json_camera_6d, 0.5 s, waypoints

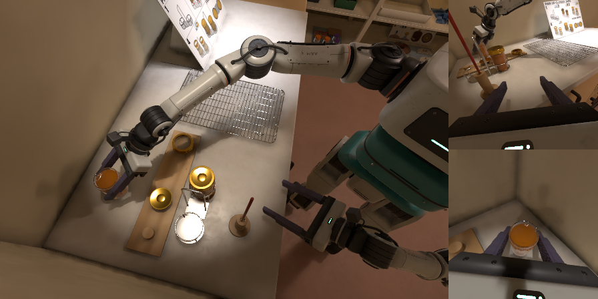R -337 100 667, -66 65 36, -53 -75 40, 68. L 153 138 677, -74 -34 58, 63 -67 39, 92. Base. Camera 1621, 4 -48 -88
{"right": {"position": [-0.337, 0.100, 0.667], "rotation": [-0.531, -0.075, -0.844, -0.525, -0.753, 0.397], "gripper": 0.068}, "left": {"position": [0.153, 0.138, 0.677], "rotation": [-0.258, -0.656, -0.709, 0.627, -0.673, 0.394], "gripper": 0.092}, "base": [0.000, 0.000, 0.000]}

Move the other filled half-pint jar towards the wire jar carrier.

{"right": {"position": [-0.307, 0.055, 0.615], "rotation": [-0.500, -0.047, -0.865, -0.582, -0.721, 0.376], "gripper": 0.058}, "left": {"position": [0.153, 0.138, 0.677], "rotation": [-0.258, -0.656, -0.709, 0.627, -0.672, 0.394], "gripper": 0.092}, "base": [0.000, 0.000, 0.000]}
